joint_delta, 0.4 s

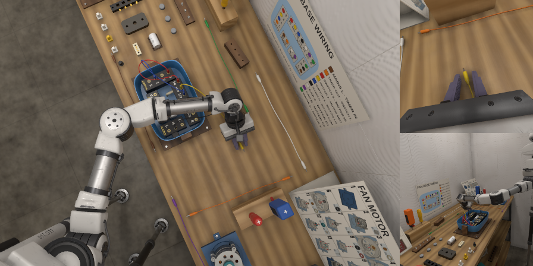R joints -31 80 94 77 -120 -76 -97, 756 -206 868, -34 -54 -77, -84 54 0, 26. Torso joints 671. Base. Camera 621 -109 1943, 8 5 -100, 58 -82 0

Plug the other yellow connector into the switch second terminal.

R501496502500504503501474 B500500500
